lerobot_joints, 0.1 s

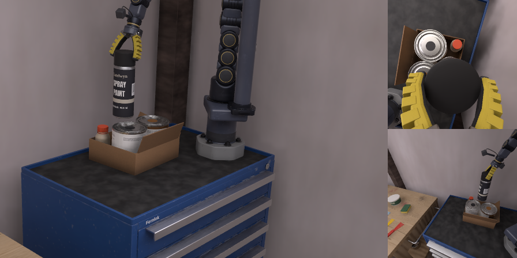R joints 11 0 -4 31 -141 -18 -88, 328 38 328, 24 35 -91, 82 -57 0, 62. Camera 323 1797 670, -12 -94 -31, -99 10 7
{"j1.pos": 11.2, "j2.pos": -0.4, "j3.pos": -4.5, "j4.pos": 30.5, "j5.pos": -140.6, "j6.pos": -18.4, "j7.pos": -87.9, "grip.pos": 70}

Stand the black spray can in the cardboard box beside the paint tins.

{"j1.pos": 11.2, "j2.pos": -0.1, "j3.pos": -5.3, "j4.pos": 31.2, "j5.pos": -137.2, "j6.pos": -17.7, "j7.pos": -91.3, "grip.pos": 59}
